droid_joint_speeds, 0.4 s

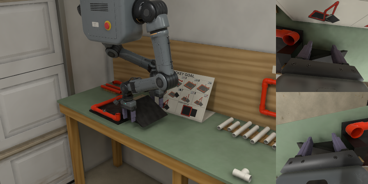R joints 0 17 -79 92 -12 -75 95, 95 15 67, -1 -1 -100, 6 100 -1, 64. L joints 33 8 -76 64 -57 -49 -61, 353 -2 71, 1 -1 -100, -7 -100 1, 64. Torso joints 769. Base. Camera -1080 -1159 873, 69 64 -36, 67 -74 -4

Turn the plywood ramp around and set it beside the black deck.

[0.00, -0.08, 0.03, -0.15, -0.02, 0.05, -0.03, 0.32, 0.00, -0.01, -0.03, -0.15, 0.10, 0.13, -0.13, 0.32, 0.000, 0.000, 0.000, 0.000]
